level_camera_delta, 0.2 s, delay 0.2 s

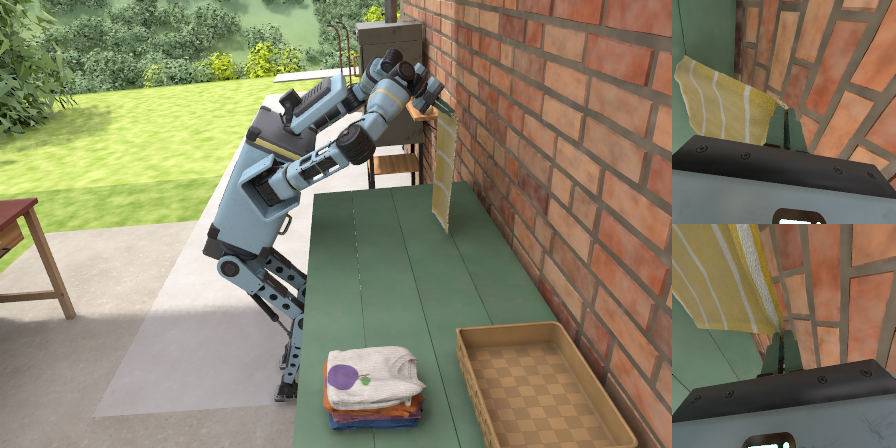R 347 447 1668, 77 64 0, 64 -77 0, 4. L 342 443 1938, 76 65 1, 65 -76 2, 4. Base. Camera 1717, -4 45 89, 100 9 0

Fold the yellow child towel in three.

R470541498500500504496 L470542502500499503497 B500500500
